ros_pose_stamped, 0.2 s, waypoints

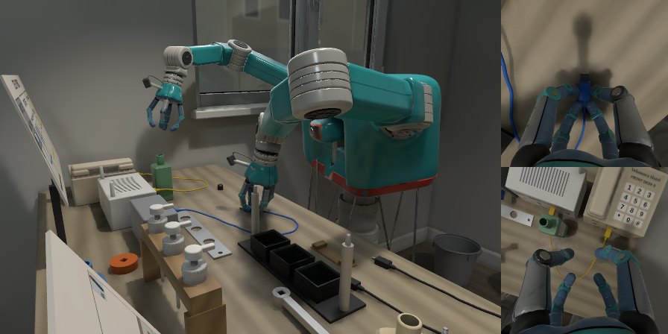R 601 -139 198, 27 21 -94, -9 -97 -24, 45, tips 0 -29 123, 29 0 124, 0 29 123, -29 0 123. L 373 131 14, 17 -12 -98, 21 -96 16, 19, tips 0 20 124, 20 0 124, 0 -13 123, -12 0 123. Base. Camera 551 941 351, -20 -94 -27, -98 21 -1
right_pose: {position: {x: 0.6009, y: -0.1386, z: 0.1982}, orientation: {x: -0.983, y: 0.059, z: -0.132, w: 0.114}}
right_gripper: {position: 0.0450}
right_thumb: {thumb_x: 0.0000, thumb_y: -0.0291, thumb_z: 0.1232}
right_index: {index_x: 0.0291, index_y: 0.0000, index_z: 0.1236}
right_middle: {middle_x: 0.0000, middle_y: 0.0293, middle_z: 0.1231}
right_ring: {ring_x: -0.0289, ring_y: 0.0000, ring_z: 0.1234}
left_pose: {position: {x: 0.3728, y: 0.1309, z: 0.0140}, orientation: {x: 0.988, y: 0.114, z: 0.080, w: 0.069}}
left_gripper: {position: 0.0193}
left_thumb: {thumb_x: 0.0000, thumb_y: 0.0201, thumb_z: 0.1236}
left_index: {index_x: 0.0199, index_y: 0.0000, index_z: 0.1238}
left_middle: {middle_x: 0.0000, middle_y: -0.0126, middle_z: 0.1229}
left_ring: {ring_x: -0.0120, ring_y: 0.0000, ring_z: 0.1230}
base: {forward: 0.0000, left: 0.0000, turn_left: 0.000}

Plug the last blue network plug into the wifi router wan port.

right_pose: {position: {x: 0.6015, y: -0.1386, z: 0.1981}, orientation: {x: -0.983, y: 0.059, z: -0.132, w: 0.114}}
right_thumb: {thumb_x: 0.0000, thumb_y: -0.0292, thumb_z: 0.1232}
right_index: {index_x: 0.0292, index_y: 0.0000, index_z: 0.1235}
right_middle: {middle_x: 0.0000, middle_y: 0.0294, middle_z: 0.1230}
right_ring: {ring_x: -0.0297, ring_y: 0.0000, ring_z: 0.1233}
left_pose: {position: {x: 0.3741, y: 0.1299, z: 0.0260}, orientation: {x: 0.987, y: 0.119, z: 0.081, w: 0.069}}
left_gripper: {position: 0.0029}
left_thumb: {thumb_x: 0.0000, thumb_y: 0.0131, thumb_z: 0.1206}
left_index: {index_x: 0.0103, index_y: 0.0000, index_z: 0.1193}
left_middle: {middle_x: 0.0000, middle_y: -0.0067, middle_z: 0.1194}
left_ring: {ring_x: -0.0045, ring_y: 0.0000, ring_z: 0.1195}
